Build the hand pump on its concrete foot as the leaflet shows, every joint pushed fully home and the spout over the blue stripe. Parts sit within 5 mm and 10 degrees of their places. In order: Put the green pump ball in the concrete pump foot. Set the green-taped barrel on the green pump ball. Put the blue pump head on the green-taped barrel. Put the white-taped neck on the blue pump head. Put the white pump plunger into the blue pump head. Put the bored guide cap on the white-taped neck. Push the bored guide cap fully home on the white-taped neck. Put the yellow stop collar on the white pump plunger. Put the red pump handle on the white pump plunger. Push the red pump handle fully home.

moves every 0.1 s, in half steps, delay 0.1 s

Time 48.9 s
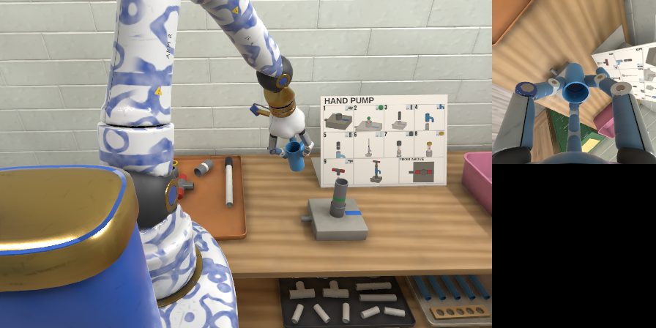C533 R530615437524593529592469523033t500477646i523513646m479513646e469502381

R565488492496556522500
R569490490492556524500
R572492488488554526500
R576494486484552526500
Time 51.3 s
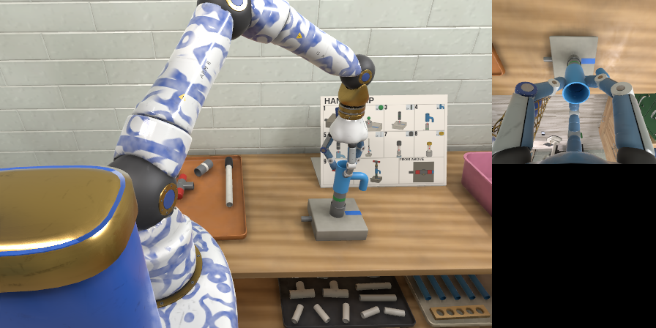C533 R559625431503600501588498452033t500478645i523514646m479513646e489527406

R500490500
R500490500
R500490500
hold
Rt501526486i463479472m536482475
R499492498t500520490i470483481m529486483
R499496498t500507498i489494496m511495496
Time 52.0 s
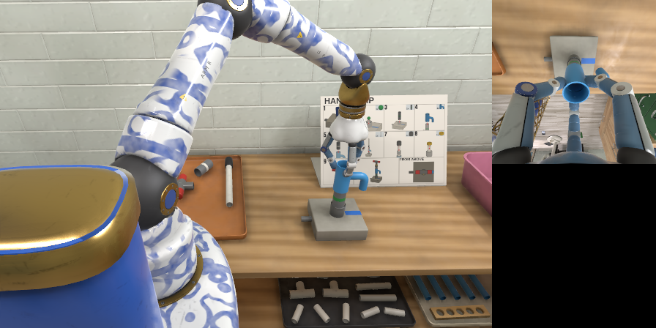C533 R559624431502600501588498452033t500477646i523514646m479513646e488527406

R500498500t500499500i500500501m499500500
R500500500i501501500
Rt500499499i501501499m499501499
Rt500499499i501501499m499501499
Rt500494500i504502500m496503500
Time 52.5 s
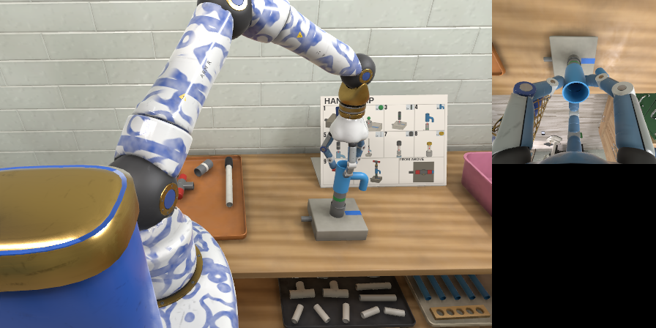C533 R559624431503600501588498452039t500474646i525515647m476514646e488527406

R499498498t500491501i505503500m494504501
R499494498t500493501i503502500m495503501
R500480500i501500500m497501500
R493464504502500499500m499500500
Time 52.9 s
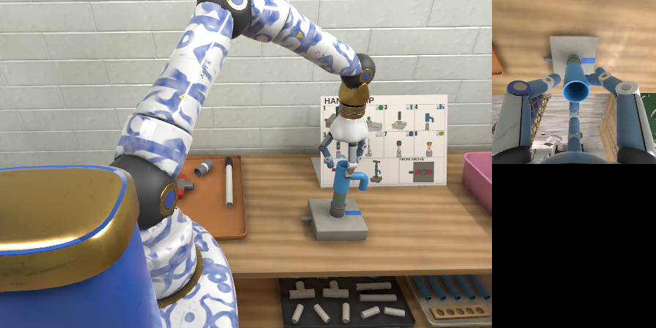C533 R559623431503600501588498452051t500466647i529518647m471517647e488526406

R465460520506500495500
R431466537511500490500
R408480548516500487500
R397494554521500487500
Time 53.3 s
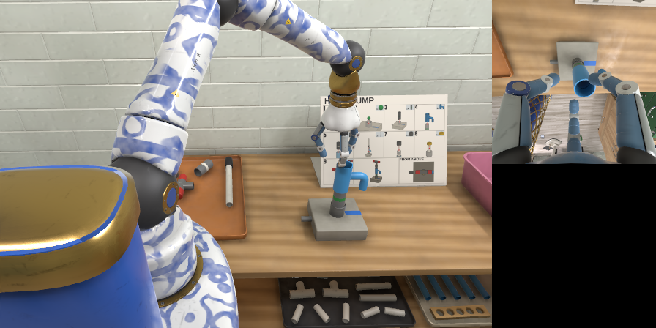C533 R550616436508599507587496452051t500466647i529517647m471517647e476517402

R394504556522502487500
R395510555521502489500
R395514557523500493500
R395518557522498495500
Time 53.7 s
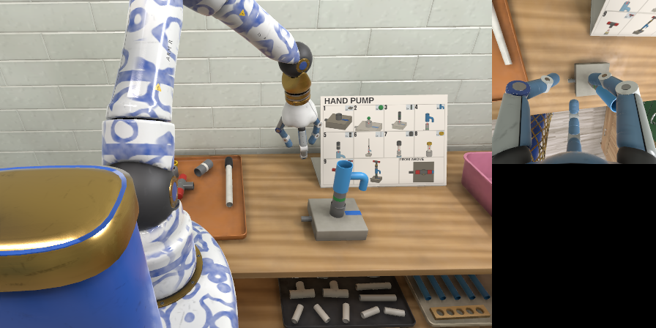C533 R530617446516596521587496450051t500466647i529517647m471517647e465510397

R396522557519498497500
R398526556518500500500
R396528557514500502500
R398530556513498503500
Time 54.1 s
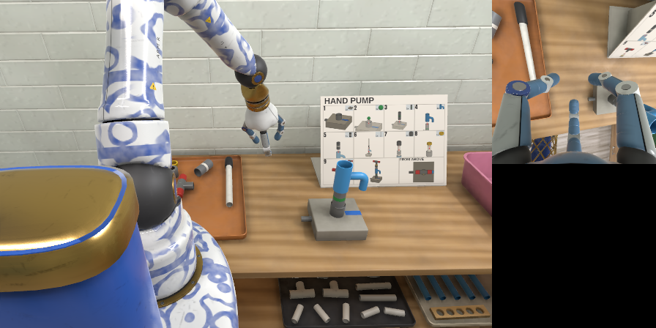C533 R508622459518592535587501451051t500466647i529517647m471517647e457508394

R400534555510498502500
R400538555510500502500
R400542555509500500500
R402548554505500497500
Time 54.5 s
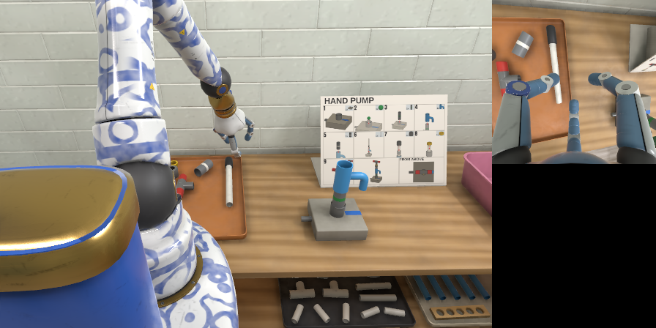C533 R487629470517589541587506451051t500466647i529517647m471517647e450512398

R404554553504502494500
R405560552504502491500
R418562546504502491500
R432564539504502489500
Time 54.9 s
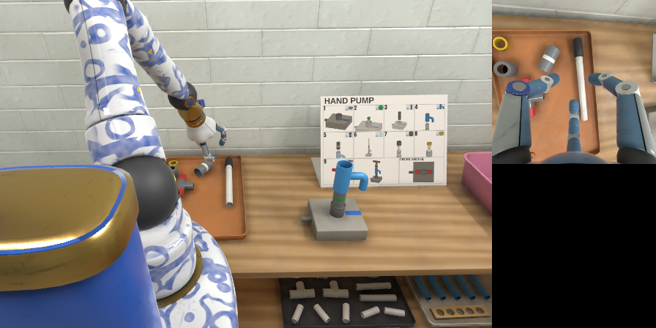C533 R464642483522587544587503450051t500466647i529517647m471517647e426528407

R454552525
R474534515504500494500
R492516506
hold
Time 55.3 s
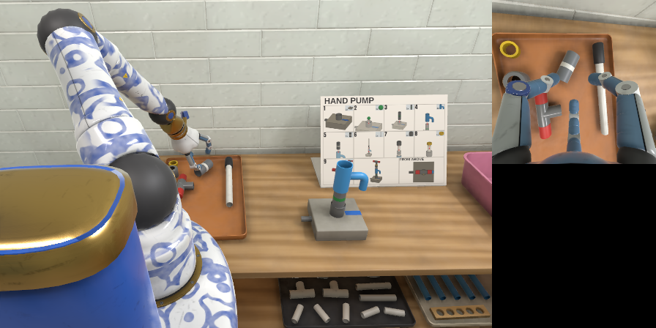C533 R456652487527585545586499449051t500466647i529517647m471517647e415539409

R500500500
hold
Rt500489500i492495500m508495500
Rt500482500
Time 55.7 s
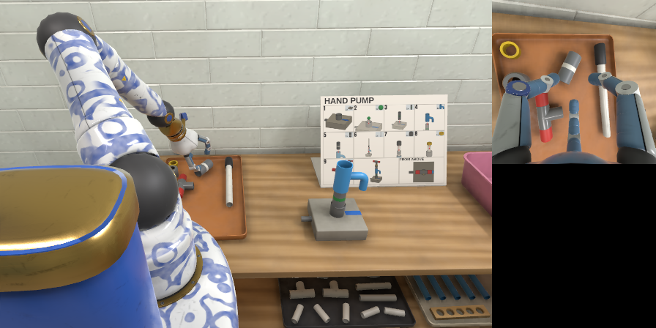C533 R456652487527585546586500449051t500466647i529517647m471517647e416539409

Rt500484500
hold
hold
hold
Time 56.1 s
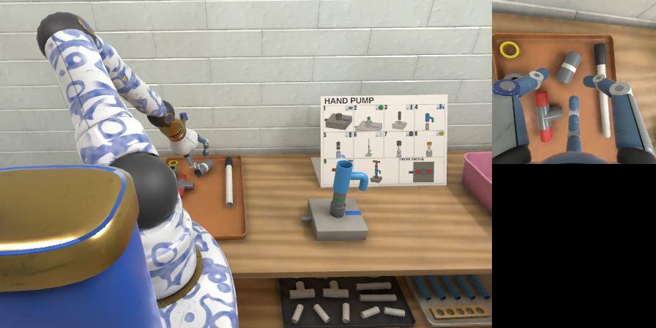C533 R456652487527585546586500449051t500448647i521512647m479512647e416539409

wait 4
R505512502
R512526505
R514542511500502500500
R514550515
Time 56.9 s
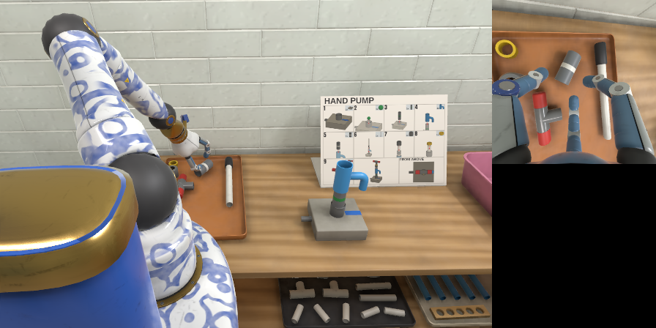C533 R458656488528585545586499449051t500448647i521512647m479512647e419542412

R513552516
R511544517
R506530513
R504518507
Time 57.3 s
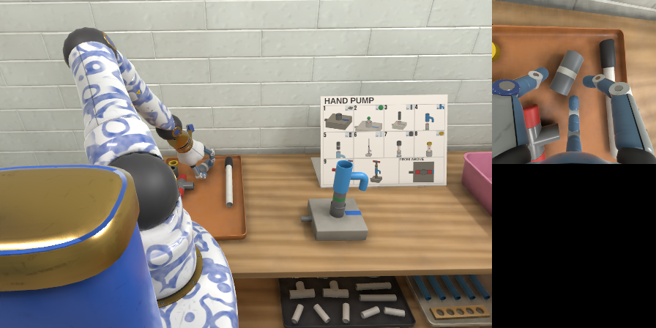C533 R460666492528585545586499448051t500448647i521512647m479512647e423549418

hold
R501502502
Rm498501501
Rm497502501
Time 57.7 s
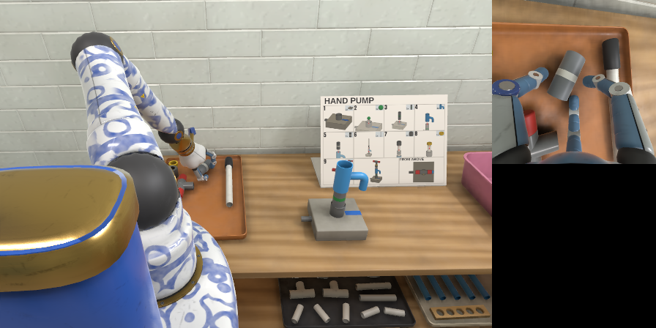C533 R460667492528585545586499448050t500448647i521512647m480512646e424549419

Rt500511500i491495500m498501501
Rt500520501i491495501m501499501
Rt500520501i491495500m508495501
Rt500519499i494497499
